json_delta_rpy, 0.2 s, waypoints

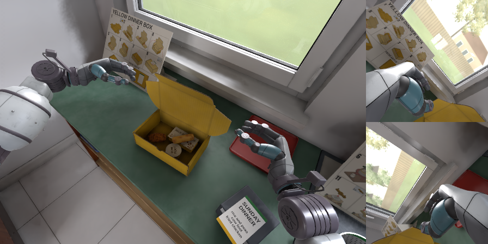R 943 -101 934, 35 94 -5, 92 -35 -18, 31, tips 22 33 153, 30 84 154, 6 83 154. L 970 352 957, 11 -98 -14, -99 -13 8, 30, tips 21 -33 153, 30 -83 155, 6 -83 154. Base. Camera 553 -39 1347, 61 23 -76, 41 -91 6

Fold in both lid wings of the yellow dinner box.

{"right": {"position": {"x": -0.2, "y": 0.0, "z": 0.0}, "rotation": {"roll": -0.1, "pitch": 0.3, "yaw": -0.1}, "thumb": {"thumb_x": -0.3, "thumb_y": 0.0, "thumb_z": -0.4}, "index": {"index_x": 0.0, "index_y": 0.1, "index_z": 0.0}, "middle": {"middle_x": 0.7, "middle_y": -0.4, "middle_z": 0.0}}, "left": {"position": {"x": 35.6, "y": -17.3, "z": -15.0}, "rotation": {"roll": -6.2, "pitch": 5.5, "yaw": -3.0}, "thumb": {"thumb_x": 0.1, "thumb_y": 0.1, "thumb_z": 0.0}, "index": {"index_x": 0.0, "index_y": 0.2, "index_z": 0.0}, "middle": {"middle_x": 0.0, "middle_y": -0.1, "middle_z": 0.5}}, "base": {"forward": -0.1, "left": 0.1, "turn_left": 0.0}}
